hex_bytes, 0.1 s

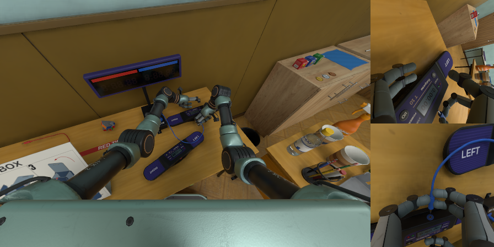R 92 627 435, -35 93 -11, -80 -36 -48, 3, tips 0 -12 129, 12 9 130, -12 8 131. L 63 594 571, 75 59 31, 66 -70 -26, 59, tips 0 39 137, 12 -38 138, -12 -37 138. Base. Head 0 55. Camera 650, 0 82 57, 100 0 0

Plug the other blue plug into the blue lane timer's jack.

8058017FB800800800FFF8008008008008008008008008007E67F381480080080087D800800800800800800800800800800800800800800
